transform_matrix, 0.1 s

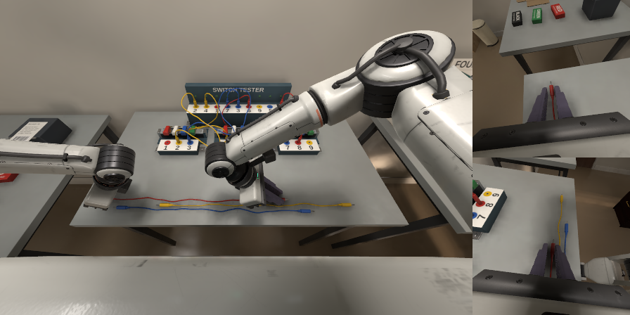R 331 -131 19, -1 -64 -76, -100 2 0, 19. L 329 414 20, 1 64 -77, 100 -2 0, 19. Base. Head 0 54. Camera 143 0 491, 58 0 -81, 0 -100 0
right matrix: -0.016 -1.000 -0.008 0.331 -0.765 0.018 -0.644 -0.131 0.644 -0.004 -0.765 0.019; gripper: 0.019
left matrix: 0.013 1.000 0.014 0.329 0.767 -0.019 0.642 0.414 0.642 0.002 -0.767 0.020; gripper: 0.019
base: 0.000 0.000 0.000
head: 0.001 0.948

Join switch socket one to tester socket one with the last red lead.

right matrix: -0.016 -1.000 -0.007 0.331 -0.765 0.017 -0.643 -0.133 0.644 -0.005 -0.765 0.014; gripper: 0.000
left matrix: 0.013 1.000 0.015 0.329 0.767 -0.019 0.641 0.417 0.641 0.003 -0.767 0.015; gripper: 0.000
head: -0.001 0.947
